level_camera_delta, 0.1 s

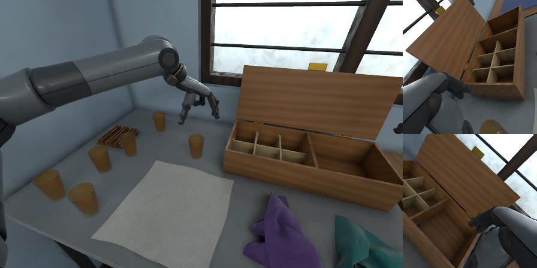R 447 213 274, -1 100 -1, 13 1 99, 96, tips 17 -13 122, 29 106 123, 6 107 125, -18 107 121. L -7 274 496, -1 100 0, -91 -1 -42, 96, tips 17 13 122, 29 -106 124, 6 -107 125, -13 -40 67. Base. Head 17 34. Camera 440, 0 56 83, 100 0 0

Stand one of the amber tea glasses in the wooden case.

R500500500 L497507501500504500500t500498501i500502501m500502500r500500499 B500500500
